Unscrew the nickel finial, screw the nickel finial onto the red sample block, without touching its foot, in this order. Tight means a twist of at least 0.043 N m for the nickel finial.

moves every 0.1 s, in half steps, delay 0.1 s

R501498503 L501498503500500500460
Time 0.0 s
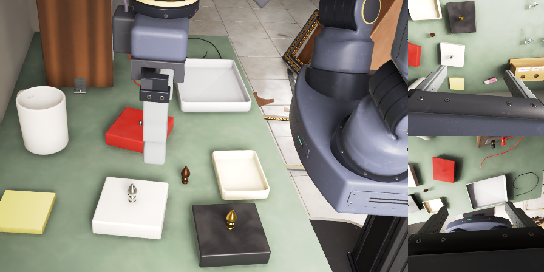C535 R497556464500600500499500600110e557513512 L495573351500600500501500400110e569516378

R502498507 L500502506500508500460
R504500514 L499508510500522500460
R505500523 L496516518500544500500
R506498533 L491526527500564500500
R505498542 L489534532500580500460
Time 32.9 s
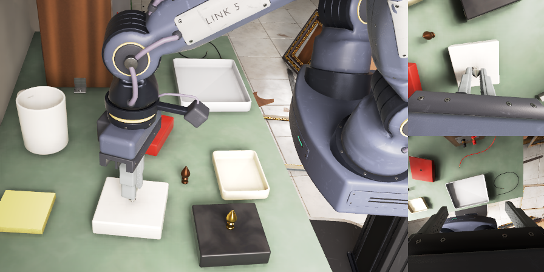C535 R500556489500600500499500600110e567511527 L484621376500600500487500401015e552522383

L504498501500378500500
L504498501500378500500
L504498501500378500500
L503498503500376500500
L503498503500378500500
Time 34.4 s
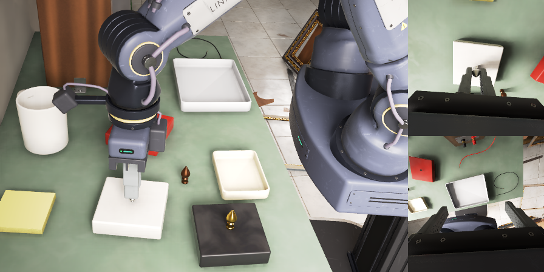C535 R500556489500600500499500600110e567511527 L484621376500600500490500600015e543522410

hold
L502498501500496500500
L502498501
hold
hold
hold
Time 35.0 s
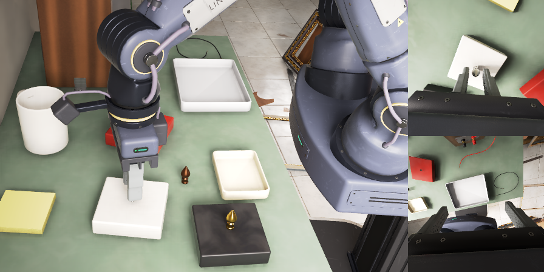C535 R500556489500600500499500600110e567510527 L484621377500600500469500595026e541523415

L502498501500550500500
L502498501500600500500
L503498499500620500500
L503500499500624500500
L502498501500624500500
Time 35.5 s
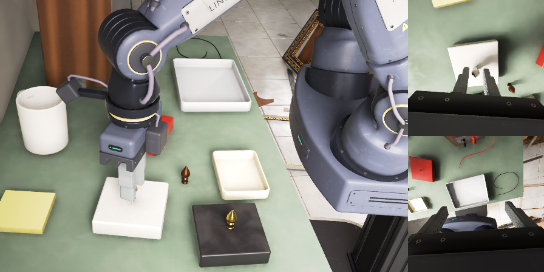C535 R500556489500600500499500600110e567510527 L485621376500600500536500593026e544521409

L502498501500622500500
L502498501500620500500
L502500501500622500500
L502498501500626500500
L502498501500624500500
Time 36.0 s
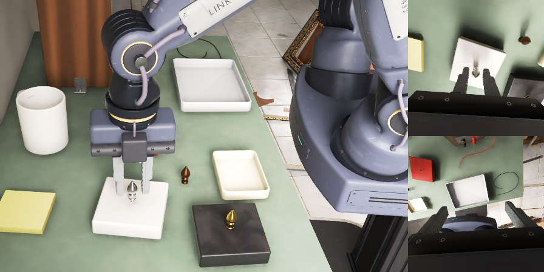C535 R500556489500600500499500600110e567510527 L484621377500600500600500508026e547520398

L502498501500624500500
L502498501500624500500
L504498501501622498500
L502498501501622498500
L502498501500622500500
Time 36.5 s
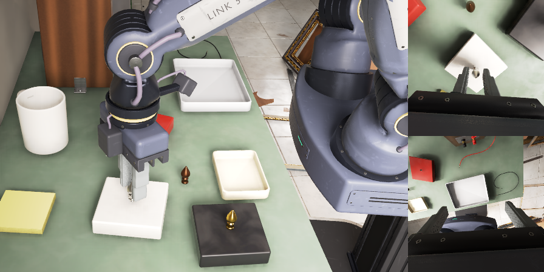C535 R500556489500600500499500600110e567510527 L485621377501600500540500408026e550521388

L502498501500624500500
L502500501500624500500
L502500501500624500500
L502498501500622500500
L502498501500624500500
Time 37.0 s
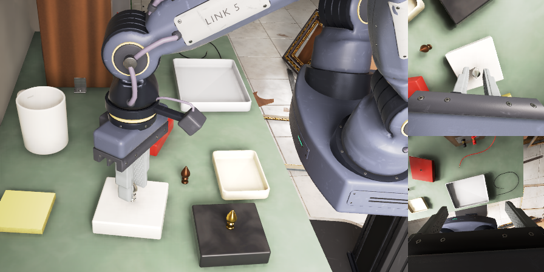C535 R500556489500600500499500600110e567510527 L485621376500600500444500417026e552522382

L502498501500624500500
L502498501500624500500
L502498501500622500500
L502498501500624500500
L502500501500622500500
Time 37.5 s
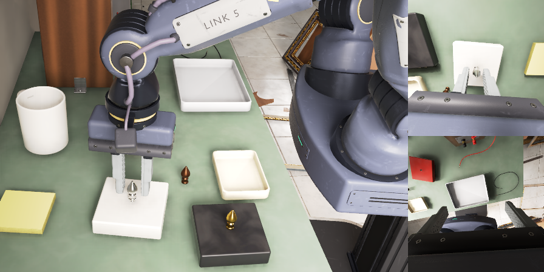C535 R500556489500600500499500600110e567510527 L485621376500600500401500516026e553524376

L502500501500612500486
L502498501500574500500
L501498503500530500500
hold
hold
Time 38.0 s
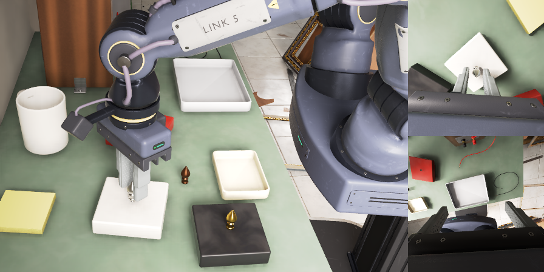C535 R500556489500600500499500600110e567510527 L485621376500600500432500573020e554526372

hold
L502498501500490500500
L502498501499450502497
L502498501499404502500
L502498501500380500500
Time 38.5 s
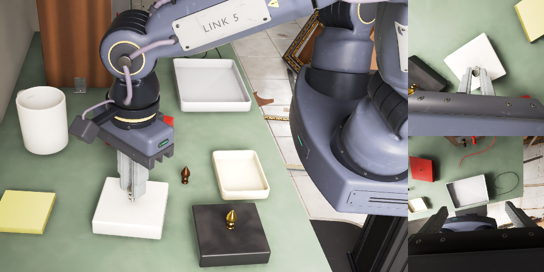C535 R500556489500600500499500600110e567510527 L485621377500600500417500556015e554526373

L503498499500376500500
L503498499500378500500
L504498499500376500500
L504498499500376500500
L504498499500378500500
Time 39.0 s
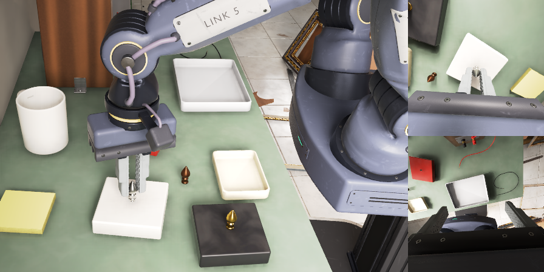C535 R499556489500600500499500600110e567510527 L484621377500600500414500449015e553523378

L504498499500378500500
L504498499501376498500
L506498502501376498500
L506498502501378498500
L506498502501376498500
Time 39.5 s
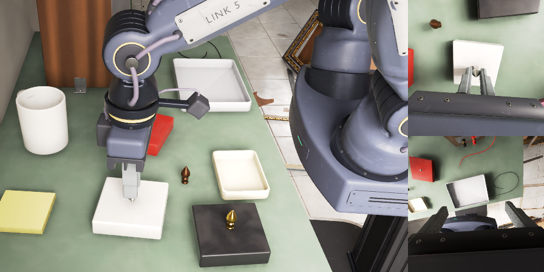C535 R499556489500600500499500600110e567510527 L484621376500600500510500400015e551521385

L506498502501380498500
L506498502501376498500
L506498502500378500500e488498538
L505498504500378500500
L503498503501376498500
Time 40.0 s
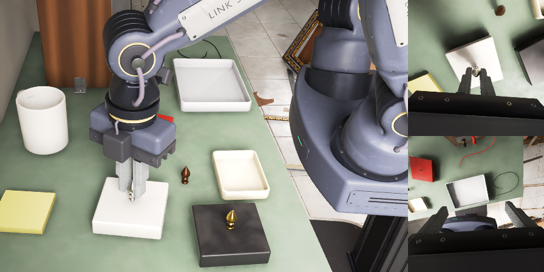C535 R500556489500600500499500600110e567510527 L484621376499600500594501465015e550520392

L503498503501378498500
L503498503500378500500
L503498503500380500500
L503498503500376500500
L503498503500378500500
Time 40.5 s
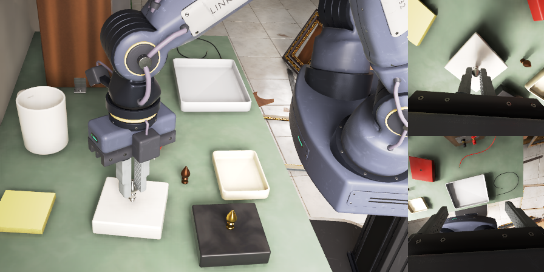C535 R500556489500600500499500600110e567511527 L485621376500600500572500569015e546520402

L501498503500376500500
L501498503500378500500
L502496501500386500511
L502496501500428500500
hold
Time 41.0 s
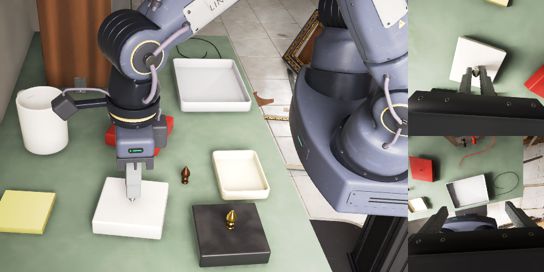C535 R499556489500600500499500600110e567511527 L485621376500600500474500597015e542523413

L502498501
hold
L502500501500500500500
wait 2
L502498501500550500500
L502498501500600500500
L503498499500620500500
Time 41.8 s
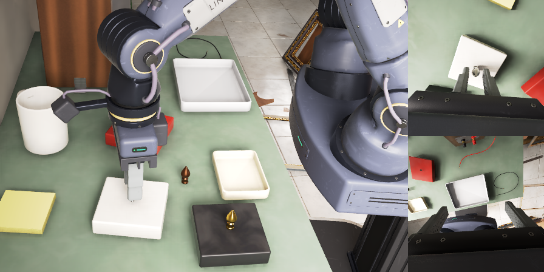C535 R500556489500600500499500600110e567511527 L485620377500600500493500600026e543522411

L503498499500622500500
L502498501500624500500
L502498501500622500500
L502500501500622500500
L502500501500624500500
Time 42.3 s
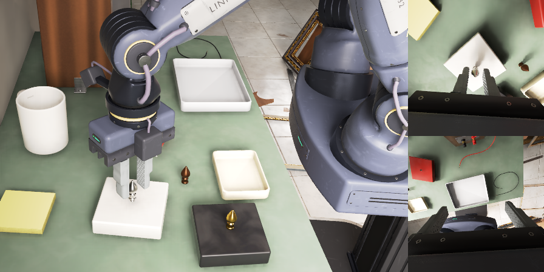C535 R500556489500600500499500600110e567511527 L485620377500600500580500560026e546520402

L502498501500624500500
L502498501500624500500
L502498501500622500500
L502498501500620500500
L502498501501622498500
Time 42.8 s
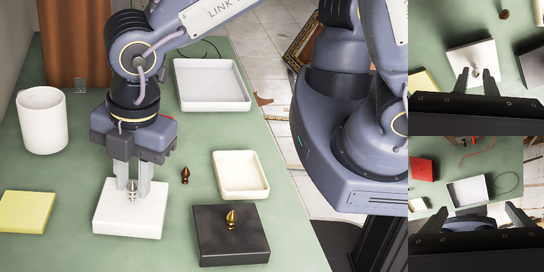C535 R500556489500600500499500600110e567511527 L485621377500600500588500452026e550520393

L502500501501622498500
L500498500500622500500
L502498501500622500500
L502498501500626500500
L502498501500622500500
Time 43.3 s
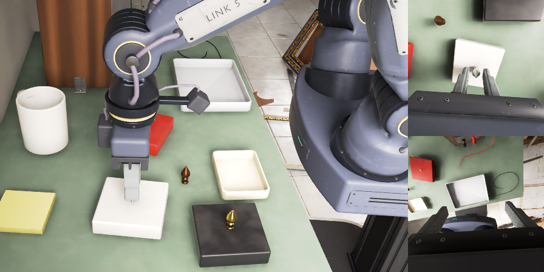C535 R500556489500600500499500600110e567511527 L485620376500600500496500400026e551521385

L502498501500620500500
L501500503500624500500
L502500501500622500500
L502498501500622500500
L502498501500624500500
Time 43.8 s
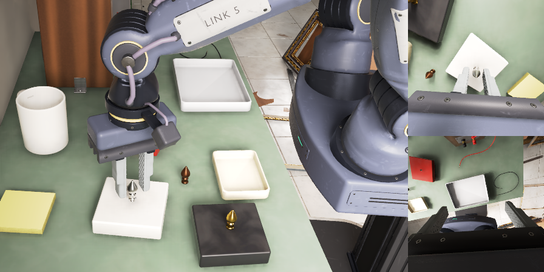C535 R500556489500600500499500600110e567511527 L485621376500600500408500460026e553523379

L502498501500622500500
L502498501500622500500
L502498501500612500486
L502498501500572500500
L502500501500528500500
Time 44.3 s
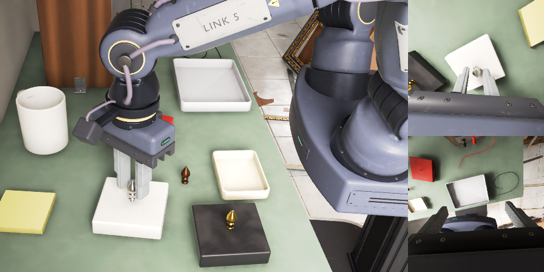C535 R500556489500600500499500600110e567511527 L485620376500600500423500564026e554526373

hold
hold
hold
L504498501500492500500
L504498501500450500500
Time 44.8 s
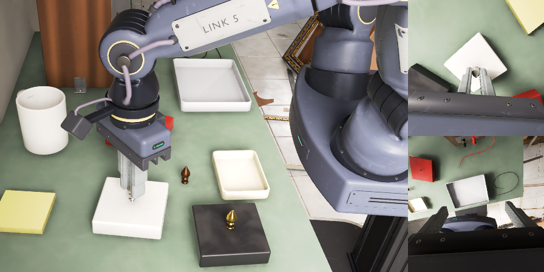C535 R500556489500600500499500600110e567511527 L484621376500600500432500573015e554526372

L504498501500404500500
L504498501500380500500
L504498501500378500500
L504498501500374500500
L504498501500376500500
